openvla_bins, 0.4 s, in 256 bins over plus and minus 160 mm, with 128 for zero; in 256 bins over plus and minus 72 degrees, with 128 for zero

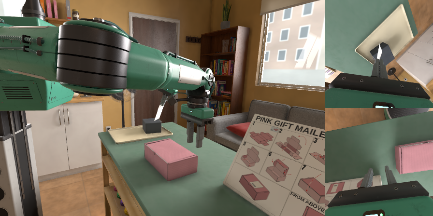R 108 113 630, -3 98 20, -50 -19 85, 36. L 0 -27 1200, -35 88 34, -84 -45 30, 0. Base. Camera 436, 1 -98 -21

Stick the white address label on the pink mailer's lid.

128 127 128 128 128 128 83 133 144 50 105 195 117 0 128 128 128
